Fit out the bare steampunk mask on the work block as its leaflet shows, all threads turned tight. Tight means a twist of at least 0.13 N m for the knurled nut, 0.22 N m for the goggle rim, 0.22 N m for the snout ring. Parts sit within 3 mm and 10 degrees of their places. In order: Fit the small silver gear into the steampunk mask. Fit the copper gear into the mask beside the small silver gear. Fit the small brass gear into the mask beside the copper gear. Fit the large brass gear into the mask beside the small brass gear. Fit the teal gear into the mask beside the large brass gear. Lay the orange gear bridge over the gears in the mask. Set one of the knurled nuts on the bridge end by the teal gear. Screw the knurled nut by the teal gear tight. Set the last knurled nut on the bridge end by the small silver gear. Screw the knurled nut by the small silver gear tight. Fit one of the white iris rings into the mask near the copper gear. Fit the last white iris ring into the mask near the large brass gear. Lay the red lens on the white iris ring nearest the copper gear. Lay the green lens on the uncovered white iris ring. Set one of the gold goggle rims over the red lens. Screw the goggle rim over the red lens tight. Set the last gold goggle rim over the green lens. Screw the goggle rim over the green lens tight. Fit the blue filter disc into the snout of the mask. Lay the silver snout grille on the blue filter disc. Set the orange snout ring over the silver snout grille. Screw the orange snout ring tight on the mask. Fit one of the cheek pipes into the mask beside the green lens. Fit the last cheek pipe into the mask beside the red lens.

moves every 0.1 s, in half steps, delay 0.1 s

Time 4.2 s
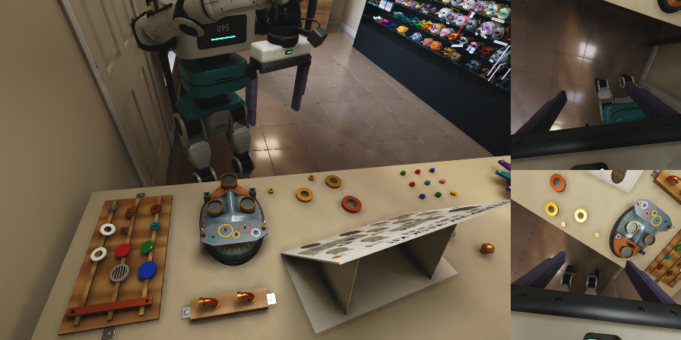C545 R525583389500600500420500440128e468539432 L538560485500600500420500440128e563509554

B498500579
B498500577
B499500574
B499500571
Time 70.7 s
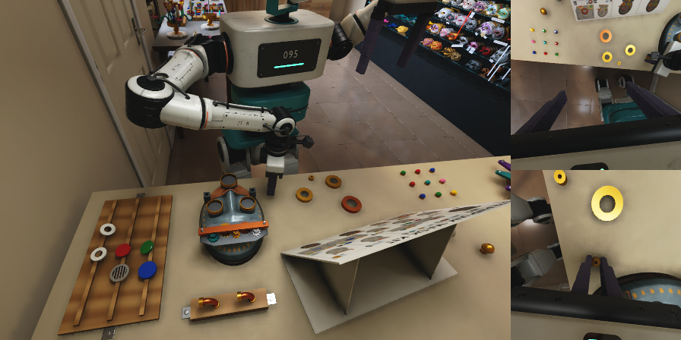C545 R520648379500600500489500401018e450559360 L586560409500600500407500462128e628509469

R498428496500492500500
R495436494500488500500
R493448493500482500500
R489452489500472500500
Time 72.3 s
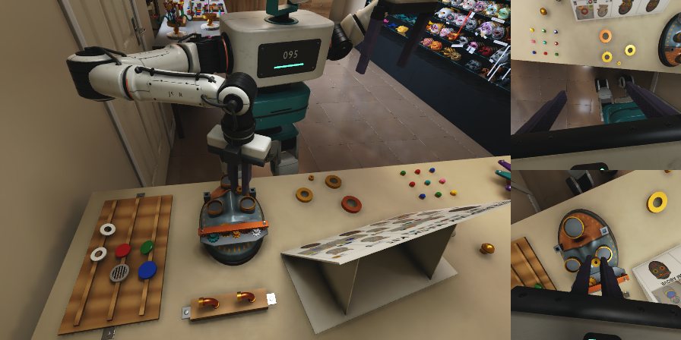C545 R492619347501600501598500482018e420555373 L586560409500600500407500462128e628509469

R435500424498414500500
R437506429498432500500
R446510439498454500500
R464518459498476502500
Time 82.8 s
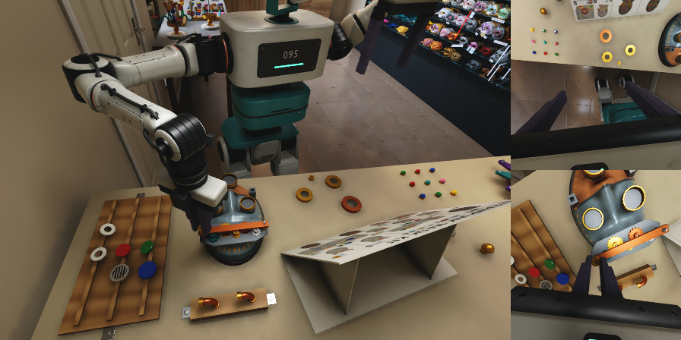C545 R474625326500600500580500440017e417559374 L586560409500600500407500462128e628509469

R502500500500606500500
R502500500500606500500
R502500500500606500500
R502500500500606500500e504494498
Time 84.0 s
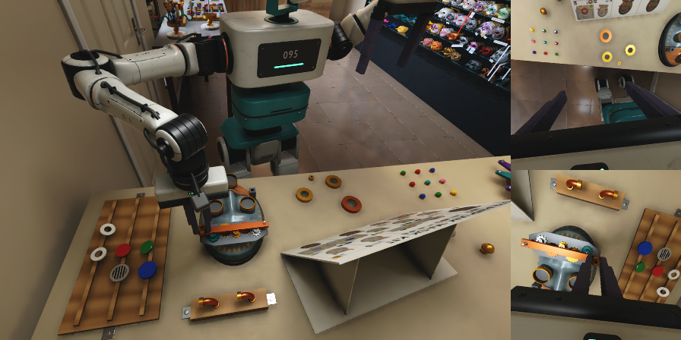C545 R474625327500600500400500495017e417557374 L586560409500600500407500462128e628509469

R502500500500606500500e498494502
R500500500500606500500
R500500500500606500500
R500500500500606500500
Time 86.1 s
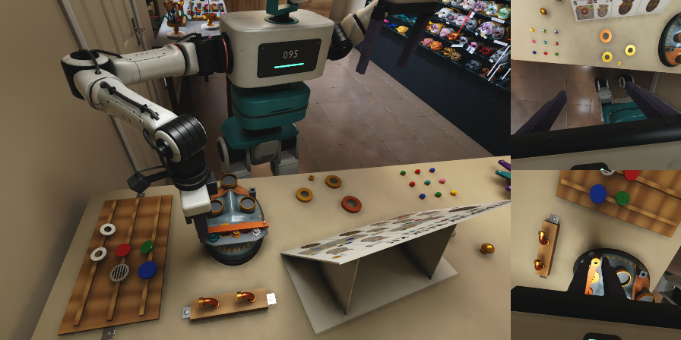C545 R474625326500600500449500586025e417556375 L586560409500600500407500462128e628509469

R500500500500394500500
R500500500500394500500e500500500
R498500500500394500500
R500500500500394500500
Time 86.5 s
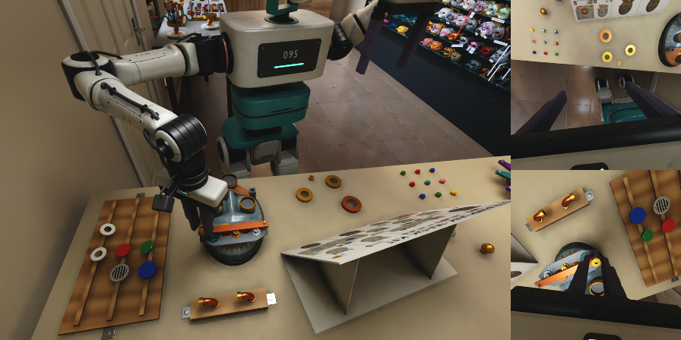C545 R475625326500600500402500522025e417557375 L586560409500600500407500462128e628509469

R500502500500394500500e500500500
R500500500500394500500
R500498500500394500500
R500500500500394500500e500500500
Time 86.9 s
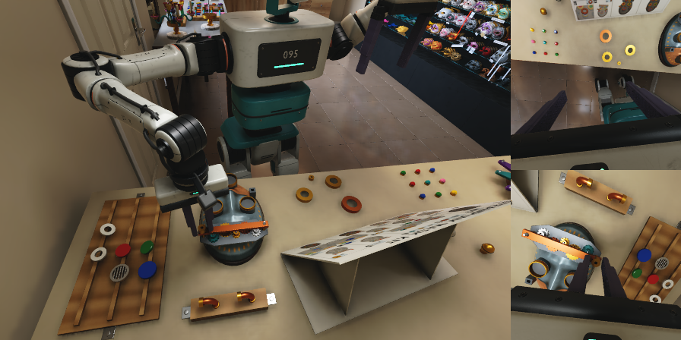C545 R475625326500600500417500444025e417558374 L586560409500600500407500462128e628509469

R500500500500394500500
R500500500498394500500
R500500500498394500500
R500500500500394500500e500500500
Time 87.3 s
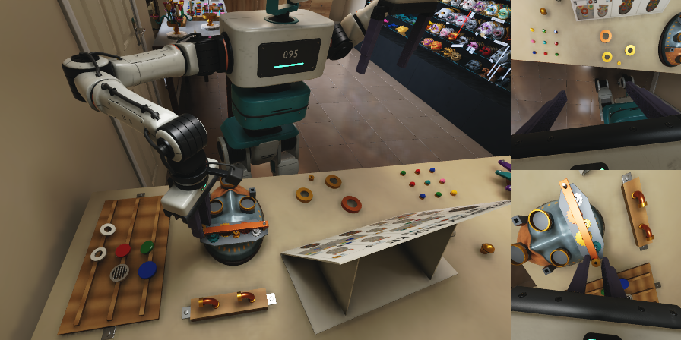C545 R474625326500600500484500401025e417559375 L586560409500600500407500462128e628509469

R500500500500394500500
R500500500500394500500
R500500500500394500500e498498502
R500500500500394500500
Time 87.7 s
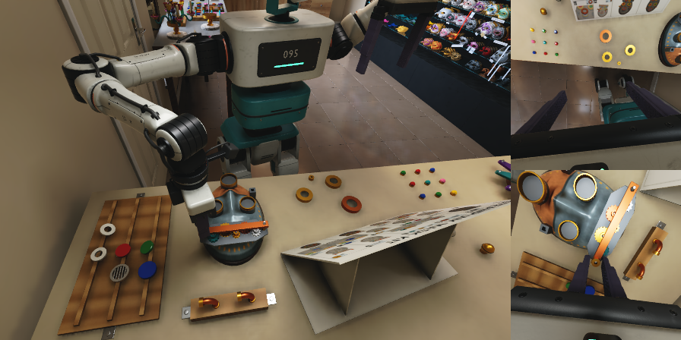C545 R474625326500600500561500421025e417558375 L586560409500600500407500462128e628509469

R502500500500394500500
R500502500500394500500
R500500500500394500500e500500500
R500500500500394500500
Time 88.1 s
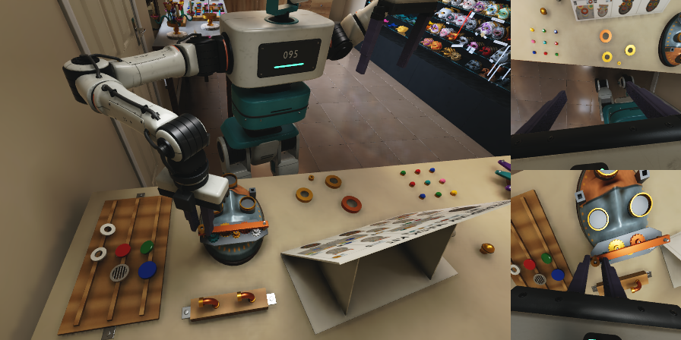C545 R475625326500600500600500491025e417559374 L586560409500600500407500462128e628509469

R500500500500398500488
R500500500500422500500e498496502
R500500500500450500500
R500500500500476500500
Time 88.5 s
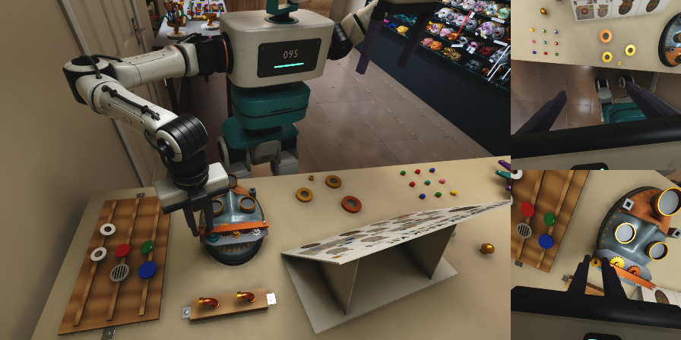C545 R474625326500600500584500554017e417559374 L586560409500600500407500462128e628509469

hold
R502500500500500500495
hold
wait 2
R500500500500524498500
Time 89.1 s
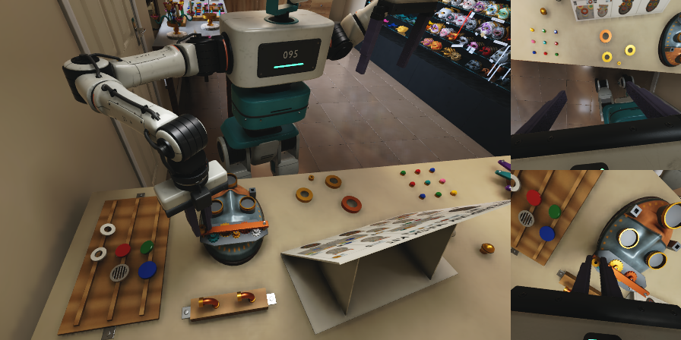C545 R474625326500600500580500560017e417559374 L586560409500600500407500462128e628509469

R500500500500554498500
R500500500500578500500
R502500500500596500500
R502500500500604500500e504494498
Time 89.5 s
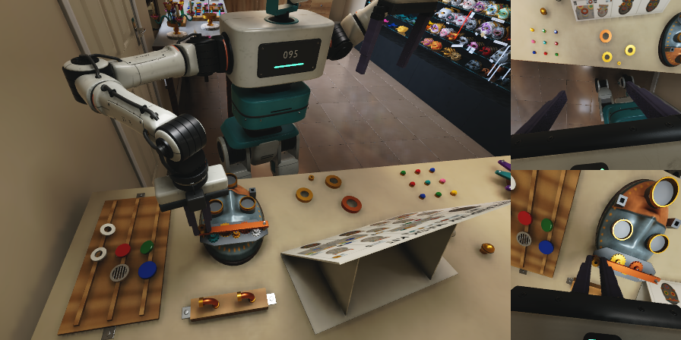C545 R474625326500600500598500517017e417559375 L586560409500600500407500462128e628509469

R500500500500606500500
R500500500500606500500
R500500500500606500500
R502500500500606500500e504494498
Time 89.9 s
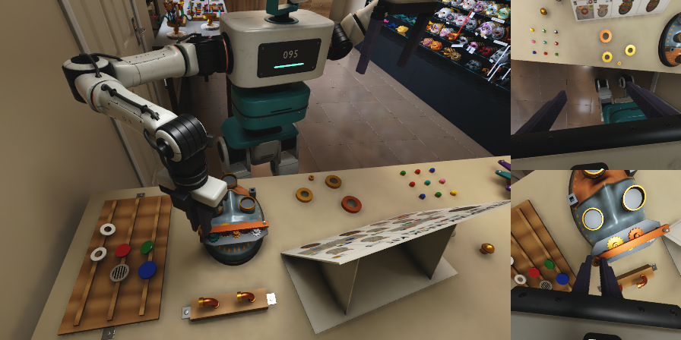C545 R474625326500600500580500440017e417559375 L586560409500600500407500462128e628509469

R502500500500606500500
R502500500500606500500
R502500500500606500500
R502500500500606500500e502492500
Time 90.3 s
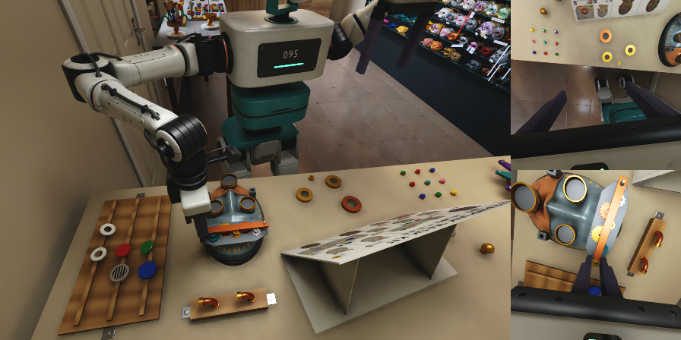C545 R474625326500600500511500401017e417559374 L586560409500600500407500462128e628509469

R502500500500606500500
R502500500500606500500
R502500500500606500500
R502500500500606500500e498496502
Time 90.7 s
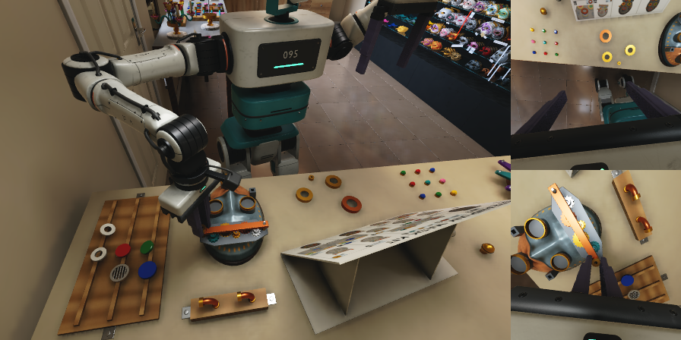C545 R474625326499600500435500424017e417558374 L586560409500600500407500462128e628509469

R502500500500606500500
R502500500500606500500
R502500500500606500500
R500500500500606500500e498494502
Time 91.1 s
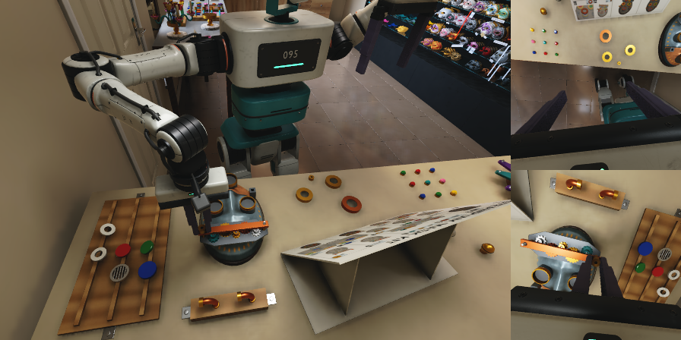C545 R474625326499600501400500495017e417558374 L586560409500600500407500462128e628509469

R500500500500604500500
R502500500498606500500
R502500500498606500500
R502500500500606498500e498494502
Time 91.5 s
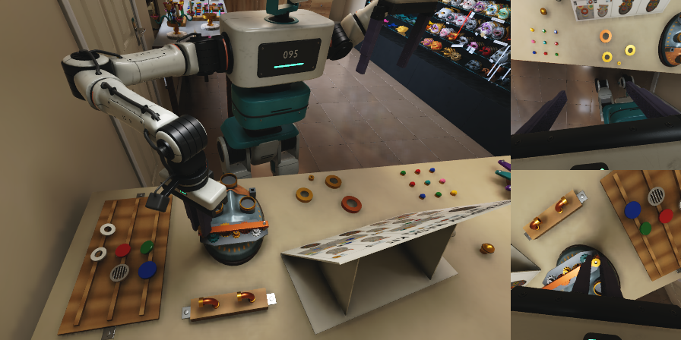C545 R474626326500600500428500569017e417557374 L586560409500600500407500462128e628509469

R500500500500606498500
R500500500500606500500
R500500500500602500510
R502500500500578500508
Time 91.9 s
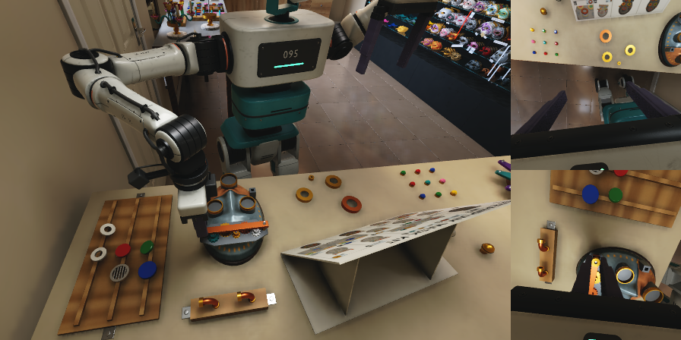C545 R474626326500600500500500600017e417557375 L586560409500600500407500462128e628509469

R502500500500550500500e502494500
R500500500500524500500
hold
hold
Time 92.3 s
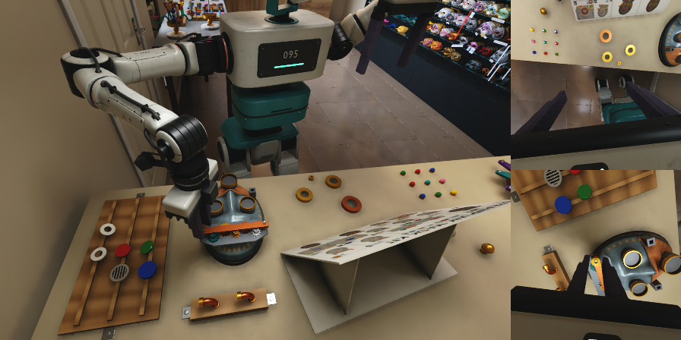C545 R475625326500600500532500595025e417556375 L586560409500600500407500462128e628509469

R498500500500500500500
hold
R500500500
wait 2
R500500500500474500500
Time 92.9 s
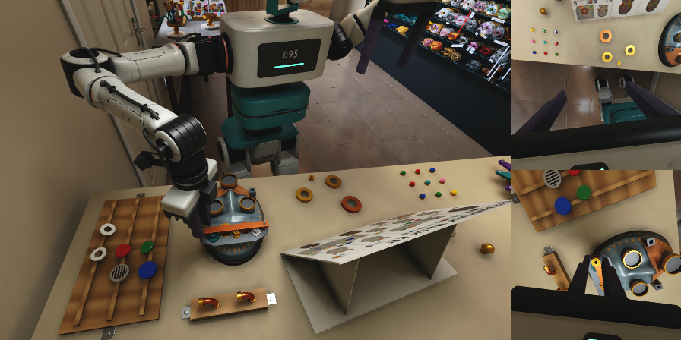C545 R475625326500600500532500595025e417556375 L586560409500600500407500462128e628509469

R500500500500446500500
R500500500500422500500
R500500500500404500500e500500500
R500500500500396500500
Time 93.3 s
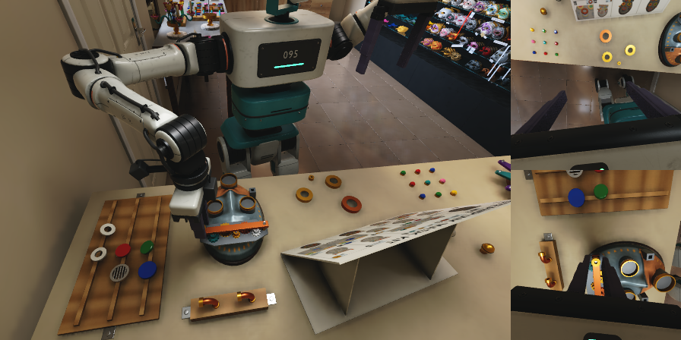C545 R475625326500600500486500599025e417556375 L586560409500600500407500462128e628509469

R502500500500394500500
R500500500500394500500e500500500
R500500500500394500500
R500500500500394500500
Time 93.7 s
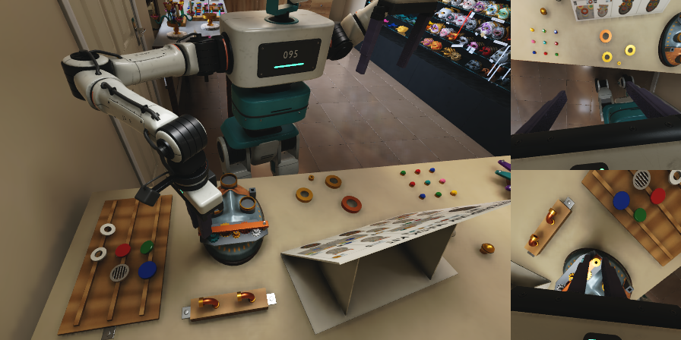C545 R475625326500600500419500558025e417557375 L586560409500600500407500462128e628509469

R500502500500394500500
R500500500500396500500e500500500
R500500500500396500500
R500500500500394500500
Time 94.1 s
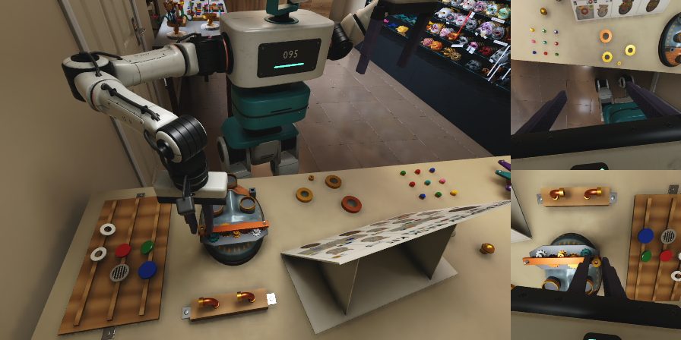C545 R475626326500600500402500481025e417558375 L586560409500600500407500462128e628509469

R498500500500394500500e500500500
R500500500500394500500
R500500500500394500500
R500500500500394500500e500500500
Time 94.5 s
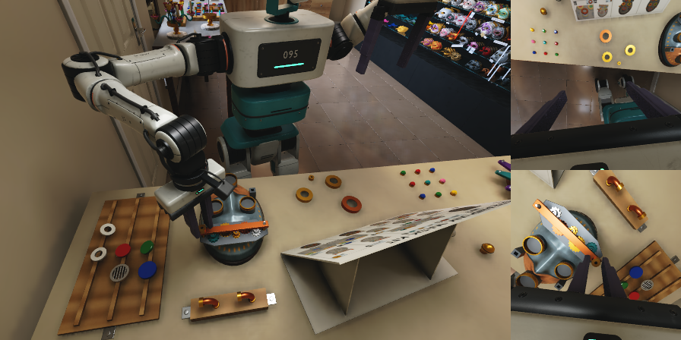C545 R475626326500600500447500415025e417558374 L586560409500600500407500462128e628509469

R500500500498394500500
R500500500498394500500
R500500500500394500500e500500500
R500500500500394500500
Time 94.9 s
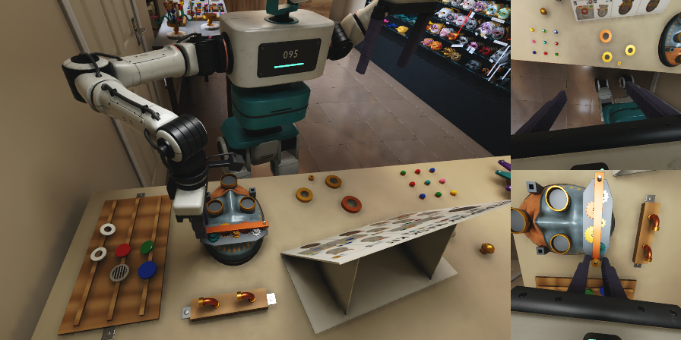C545 R474626327500600500525500403025e417558375 L586560409500600500407500462128e628509469

R500500500500394500500
R500500500500394500500e498498502
R500500500500394500500
R502498500500394500500
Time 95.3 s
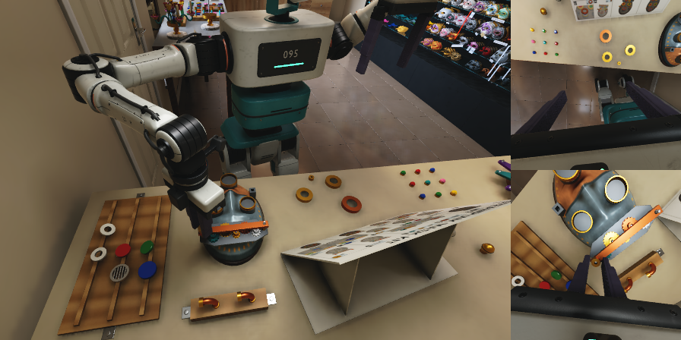C545 R474626326500600500588500452025e417558375 L586560409500600500407500462128e628509469

R500500500500394500500
R500500500500396500500e500500500
R500502500500400500488
R500500500500422500500
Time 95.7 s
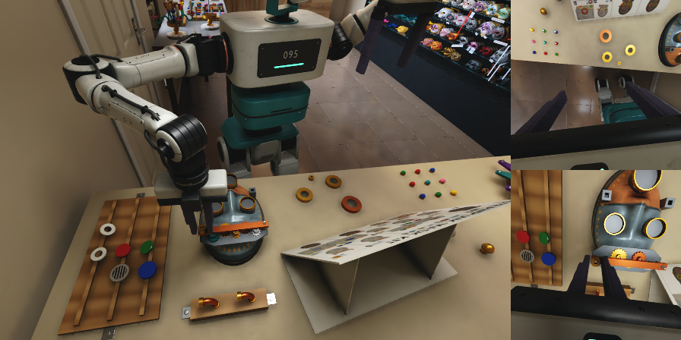C545 R475625326500600500595500530025e417559374 L586560409500600500407500462128e628509469

R500500500500450500500
R500500500500474498500
hold
R500500500500500500500
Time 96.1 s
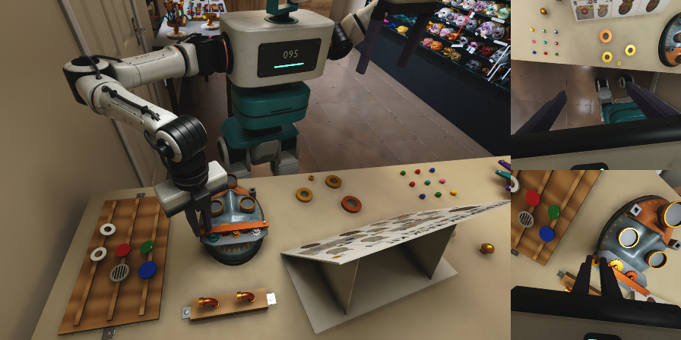C545 R474626326501600500580500560017e417560375 L586560409500600500407500462128e628509469

hold
R500500500500500500495
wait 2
R500500500500526500500
R500500500500554500500e504494498
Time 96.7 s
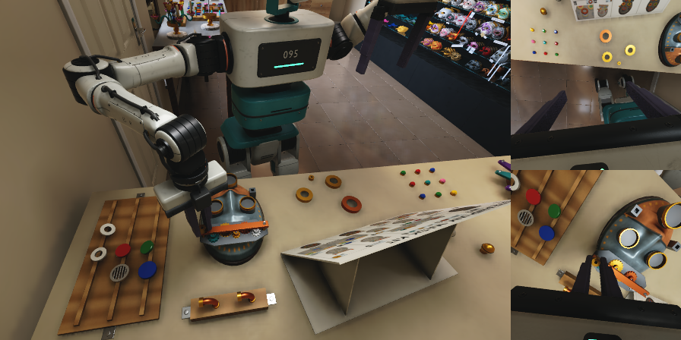C545 R474626326500600500582500558017e417560375 L586560409500600500407500462128e628509469

R500500500500578500500
R500500500500596500500
R500500500500604500500
R500500500500606500500e504494498
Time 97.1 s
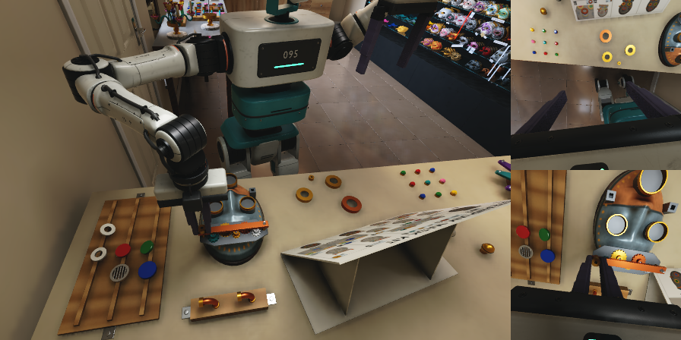C545 R474626326500600500600500497017e417559375 L586560409500600500407500462128e628509469

R502500500500606500500
R502500500500606500500
R502500500500606500500e504496498
R502500500500606500500
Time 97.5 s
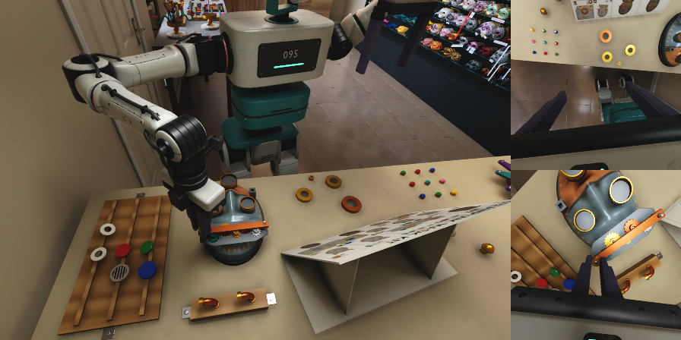C545 R474626326500600500566500425017e417558375 L586560409500600500407500462128e628509469

R502500500500606500500
R502500500500606500500
R502500500500606500500e498494502
R502500500500606500500
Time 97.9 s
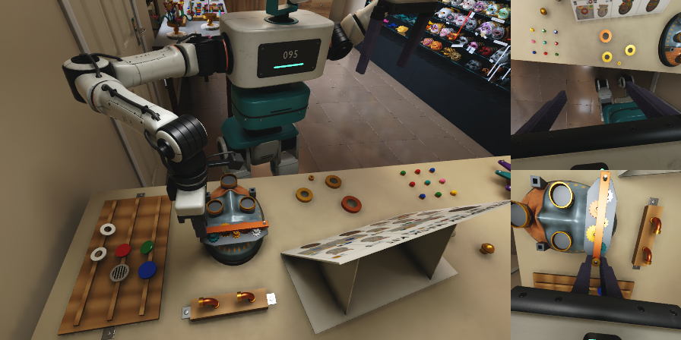C545 R474626326499600500491500400017e417558374 L586560409500600500407500462128e628509469

R502500500500606500500
R502500500500606500500
R502500500500606500500e498494502
R502500500500606500500
